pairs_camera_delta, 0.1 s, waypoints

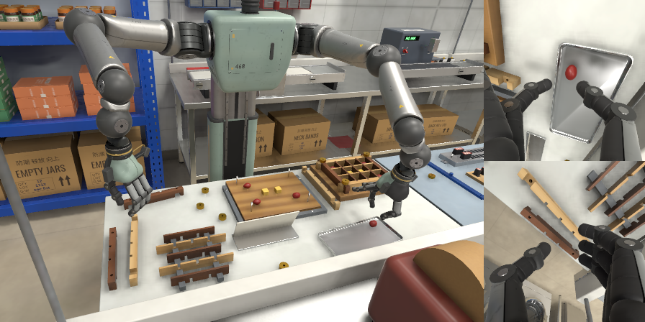R -299 111 857, -4 86 50, 92 22 -31, 36, tips 0 -27 145, 23 26 147, 0 26 147, -23 26 147. L 438 155 1043, -15 73 66, 43 65 -63, 32, tips 0 25 145, 23 -99 132, 0 -24 147, -23 -95 135. Base. Camera 713, 4 -86 -50

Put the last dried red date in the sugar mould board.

R: position x=+0 y=+0 z=+0 grip=-1 thumb thumb_x=+0 thumb_y=+0 thumb_z=+0 index index_x=+0 index_y=+0 index_z=+0 middle middle_x=+0 middle_y=+0 middle_z=+0 ring ring_x=+0 ring_y=+0 ring_z=+0 | L: position x=-2 y=+7 z=+4 rotation rx=-0.1 ry=+0.0 rz=-0.1 grip=-1 thumb thumb_x=+0 thumb_y=-1 thumb_z=+0 index index_x=+0 index_y=-3 index_z=-3 middle middle_x=+0 middle_y=+0 middle_z=+0 ring ring_x=+0 ring_y=-4 ring_z=-4 | base forward=+0 left=+1 turn_left=+0.0
